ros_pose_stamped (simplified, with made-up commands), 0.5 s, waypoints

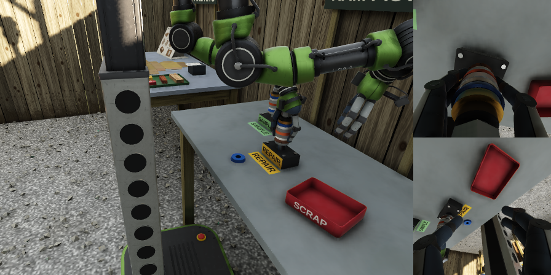R 416 -293 237, -31 16 -94, -61 -79 7, 69, tips 0 -44 146, 12 42 147, -12 42 147. L 397 -67 105, 0 0 -100, 26 -97 0, 43, tips 0 27 149, 12 -32 150, -12 -33 150. Base. Camera -107 -807 520, 25 86 -45, 96 -27 2
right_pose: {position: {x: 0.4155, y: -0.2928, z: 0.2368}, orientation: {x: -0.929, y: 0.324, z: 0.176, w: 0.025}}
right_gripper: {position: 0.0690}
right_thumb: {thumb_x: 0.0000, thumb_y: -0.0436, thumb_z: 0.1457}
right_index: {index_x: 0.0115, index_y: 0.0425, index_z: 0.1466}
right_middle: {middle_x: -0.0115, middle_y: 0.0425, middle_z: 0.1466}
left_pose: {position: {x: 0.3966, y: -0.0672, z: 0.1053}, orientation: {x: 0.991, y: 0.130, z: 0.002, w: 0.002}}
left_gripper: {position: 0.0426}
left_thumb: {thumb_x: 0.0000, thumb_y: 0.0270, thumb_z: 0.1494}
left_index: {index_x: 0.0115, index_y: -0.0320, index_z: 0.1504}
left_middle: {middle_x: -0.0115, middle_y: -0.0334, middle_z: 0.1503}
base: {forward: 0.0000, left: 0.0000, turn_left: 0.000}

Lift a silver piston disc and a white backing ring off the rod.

right_pose: {position: {x: 0.4161, y: -0.2929, z: 0.2365}, orientation: {x: -0.930, y: 0.321, z: 0.175, w: 0.024}}
right_gripper: {position: 0.0693}
right_thumb: {thumb_x: 0.0000, thumb_y: -0.0439, thumb_z: 0.1457}
right_index: {index_x: 0.0115, index_y: 0.0428, index_z: 0.1469}
right_middle: {middle_x: -0.0115, middle_y: 0.0428, middle_z: 0.1469}
left_pose: {position: {x: 0.3957, y: -0.0670, z: 0.1218}, orientation: {x: 0.991, y: 0.133, z: 0.002, w: 0.002}}
left_gripper: {position: 0.0276}
left_thumb: {thumb_x: 0.0000, thumb_y: -0.0012, thumb_z: 0.1425}
left_index: {index_x: 0.0115, index_y: -0.0100, index_z: 0.1474}
left_middle: {middle_x: -0.0115, middle_y: -0.0124, middle_z: 0.1483}
base: {forward: 0.0000, left: 0.0001, turn_left: 0.000}
